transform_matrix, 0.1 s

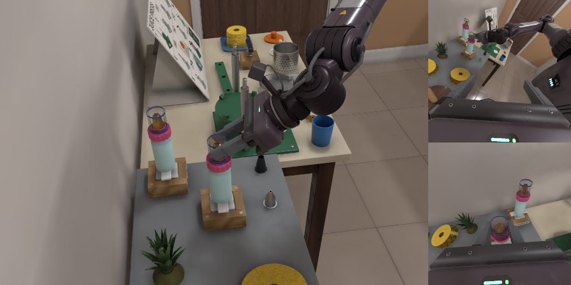R 518 -331 995, 80 -20 -57, -24 -97 0, 36. L 308 48 1181, -5 -87 -50, -90 -18 39, 110. Camera 592 245 1497, -9 -76 -65, -98 16 -6
right matrix: 0.551 -0.242 0.799 0.518 -0.141 -0.970 -0.197 -0.331 0.823 -0.004 -0.568 0.995; gripper: 0.036
left matrix: 0.429 -0.902 -0.049 0.308 -0.469 -0.176 -0.865 0.048 0.772 0.394 -0.499 1.181; gripper: 0.110

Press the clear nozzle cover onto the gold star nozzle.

right matrix: 0.562 -0.236 0.792 0.519 -0.141 -0.972 -0.190 -0.331 0.815 -0.005 -0.580 0.996; gripper: 0.025
left matrix: 0.429 -0.902 -0.049 0.311 -0.469 -0.176 -0.865 0.047 0.772 0.394 -0.499 1.181
